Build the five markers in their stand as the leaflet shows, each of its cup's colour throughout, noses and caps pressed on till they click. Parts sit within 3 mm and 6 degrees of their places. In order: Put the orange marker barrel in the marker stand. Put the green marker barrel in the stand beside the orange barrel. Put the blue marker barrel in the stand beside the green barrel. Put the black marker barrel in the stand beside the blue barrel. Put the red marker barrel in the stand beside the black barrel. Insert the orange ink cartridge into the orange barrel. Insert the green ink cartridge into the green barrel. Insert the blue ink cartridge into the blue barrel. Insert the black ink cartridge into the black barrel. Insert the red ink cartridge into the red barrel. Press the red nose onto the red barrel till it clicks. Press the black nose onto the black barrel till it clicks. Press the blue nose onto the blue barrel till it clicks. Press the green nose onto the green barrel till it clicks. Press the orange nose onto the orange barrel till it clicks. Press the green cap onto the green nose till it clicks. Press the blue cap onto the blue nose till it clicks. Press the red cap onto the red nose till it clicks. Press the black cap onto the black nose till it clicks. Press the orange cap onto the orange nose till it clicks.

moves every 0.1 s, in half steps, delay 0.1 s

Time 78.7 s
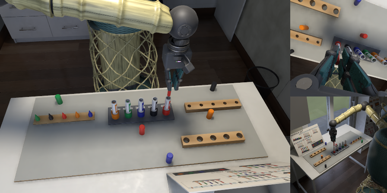C549 R528640386500600500401500489011e410558388

R500526500
R500528500
R500540500
R500554500
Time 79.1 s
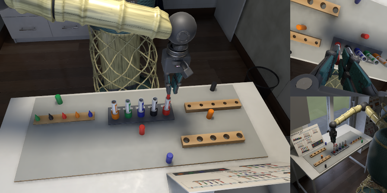C549 R528646386500600500401500489011e410561388

R501560502e504538489
R501556502e503536490
R500538500e504520495
R500518500
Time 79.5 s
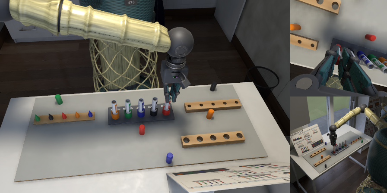C549 R528658386500600500401500489011e412568386

R501506502
hold
hold
hold
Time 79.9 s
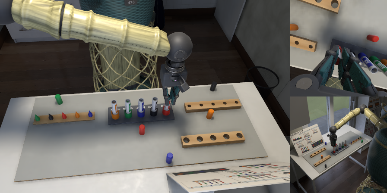C549 R528661386500600500401500489011e412569385

R500498500500500500524
hold
hold
hold
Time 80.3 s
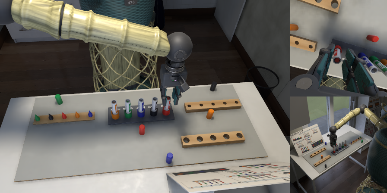C549 R528660386500600500401500489035e412569385

R498490501
R491472502
R473462500
R450466500
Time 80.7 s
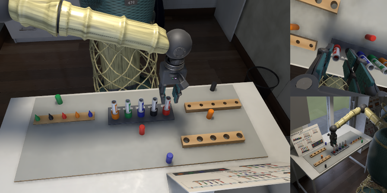C549 R527657386500600500401500489035e411567386

R426480497
R406496497
R393506497
R392510498e390516529
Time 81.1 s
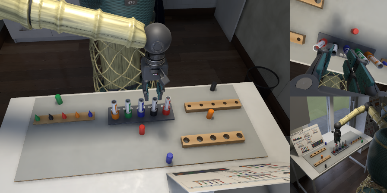C549 R509653385501600499401501489035e395565389

R392512498
R392514498
R393512497
R392514498
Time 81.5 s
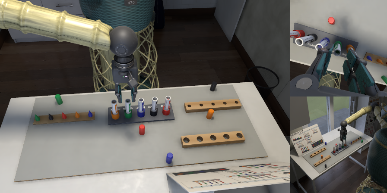C549 R485656384501600499401501489035e371568397

R392514498e396530554
R392514498e400534559
R392512495501500502500e406528565
R393512497
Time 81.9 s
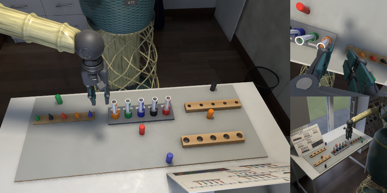C549 R460659384501600499401501489035e348574409

R394514498
R393516497
R402522498
R413536497
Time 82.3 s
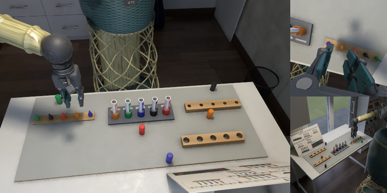C549 R437663383501600500401501489035e329580426

R436544498
R463548500
R484538499
R496518501
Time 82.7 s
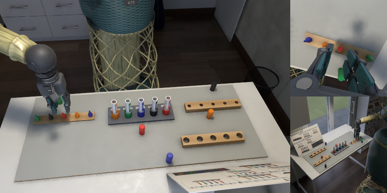C549 R424672383501600500401501489035e320587436

R501502502
hold
hold
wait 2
R503498500
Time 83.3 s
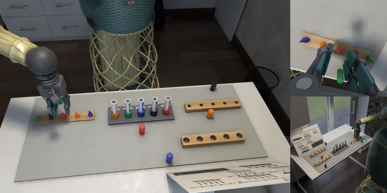C549 R424674383500600500401500489035e320587436

hold
hold
hold
R499540498499500498500
R496576498e507524490
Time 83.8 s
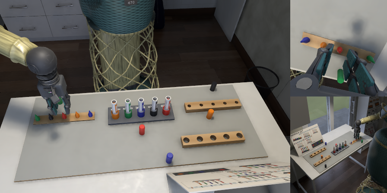C549 R424674383500600500401500489035e320587436

R496560498e502516493
R497524500e502508499
Re498500501
hold
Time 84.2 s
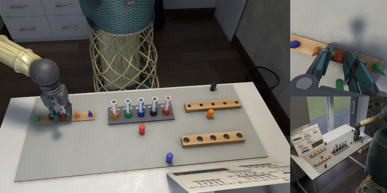C549 R423685382501600500401501489035e321590434

hold
R501504502500500500465
hold
hold
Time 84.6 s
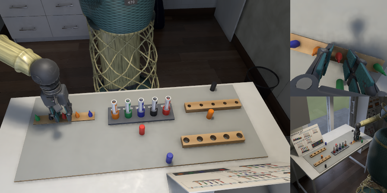C549 R424685382501600499401501489034e321590434

hold
R500494500
R500476500
R504452502
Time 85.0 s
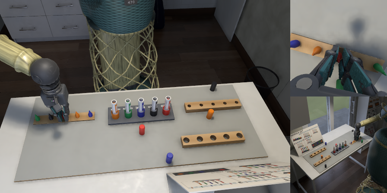C549 R423685382501600499401501489013e321590434

R514426502
R528414501
R552420504
R575436504501500502500
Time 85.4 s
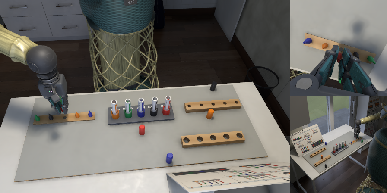C549 R426670382501600499401501489012e320586435

R594456505e562464432
R602472507e571468428
R603480508e581468428
R606480509e585466430
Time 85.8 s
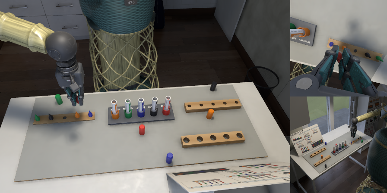C549 R445660384500600499401500489012e333578422

R606482509e588468435
R606484509e589472439
R605484507e593476444
R606482506e595476447
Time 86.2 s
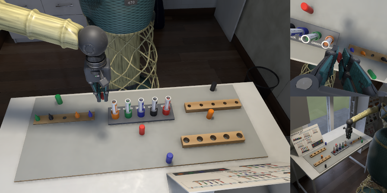C549 R468656385500600499401500489013e353571407

R606482506e599478452
R605482507e601480458
R605482507e601484462
R605482507
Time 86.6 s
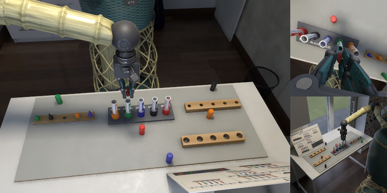C549 R492652387500600500401500489013e375566396

R605484507
R603488508
R595498507500500500500
R579510506
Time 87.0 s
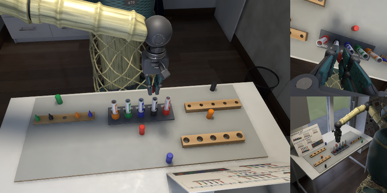C549 R515649389500600500401500489013e398562389

R552524504
R528532501
R510522500
hold
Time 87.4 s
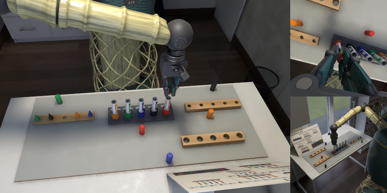C549 R528653390500600500401500489013e411564387

hold
hold
R500500500
hold
hold
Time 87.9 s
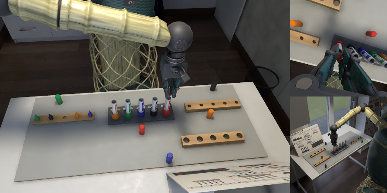C549 R528654389500600500401500489012e412564387

R498500501
hold
hold
hold
R500512500
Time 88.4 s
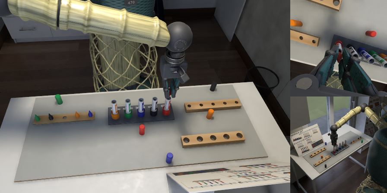C549 R528654389500600500401500489012e411564387

R500524500
R502524499
R502520499
R501524502e499518496
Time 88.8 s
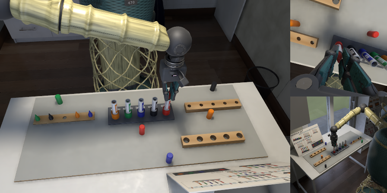C549 R528659389500600500401500489012e412566386

R501526502
R498522501
R500518500
R500500500
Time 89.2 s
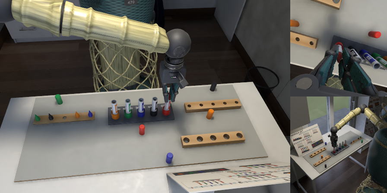C549 R528660389501600499401501489012e412568386

R498484501
R498480501
hold
hold
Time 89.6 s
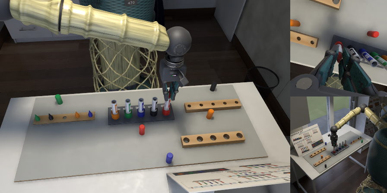C549 R527658389501600500401500489012e412566386

R502500499
hold
hold
R501498502
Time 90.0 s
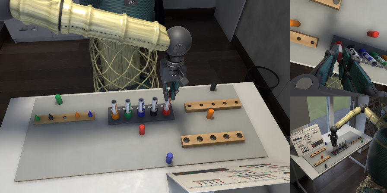C549 R528658389500600500401500489012e412566386

R501498502
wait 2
R500506500
R500512500
R500512500
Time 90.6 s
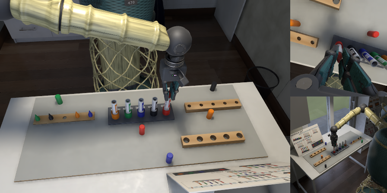C549 R528658389500600500401500489012e412566386

R501508502500500500523
hold
hold
R500500500
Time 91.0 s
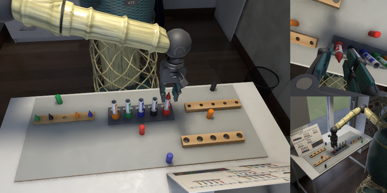C549 R528660389500600500401500489036e412567386

R500496500
R500474500
R497450500
R488434501
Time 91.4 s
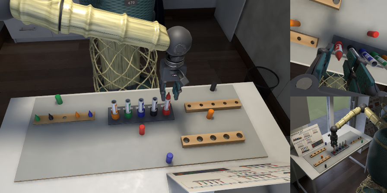C549 R528656389500600500401500489036e412566386

R477432499
R463448497
R450468497
R426494495e425508513
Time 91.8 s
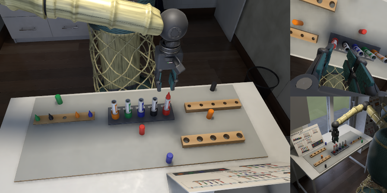C549 R521644389501600500401501489036e405559389

R407512492
R397524492
R396528494500500500500
R399530495
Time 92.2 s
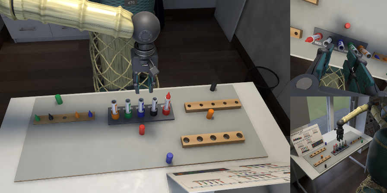C549 R501647387501600500401501489036e386562393

R398532493
R397532492e404534539
R395532493
R396532494
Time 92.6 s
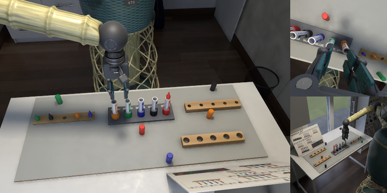C549 R478654386501600499401501489036e364568401

R399530495
R399530495
R398530493e415538563
R398532493e416540567
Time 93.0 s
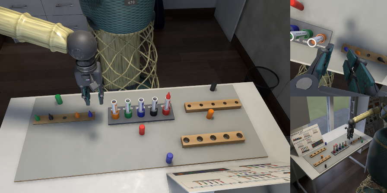C549 R455661384501600499401501489036e343575413

R398532493e422538570
R400530492
R398530493
R401530494
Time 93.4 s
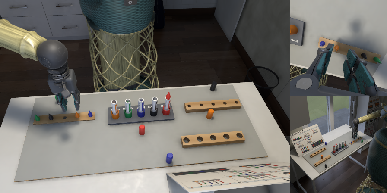C549 R432668382501600500401501489036e326583429

R406530495
R424524494
R442518496498500501500
R470508497
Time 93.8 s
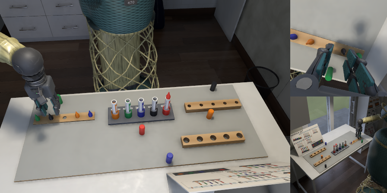C549 R413674381501600499401501489036e314590444

hold
hold
hold
R501536502
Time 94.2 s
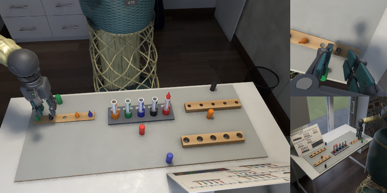C549 R411675381501600499401501489036e312592447

R500568503
R501556502
R503522500
hold
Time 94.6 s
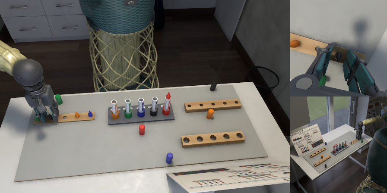C549 R410685381500600499401500489036e314592445

hold
R500498500500500500465
hold
hold
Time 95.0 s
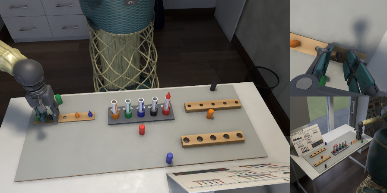C549 R410685381501600499401500489031e314592445

hold
hold
hold
R501496502
R503476500
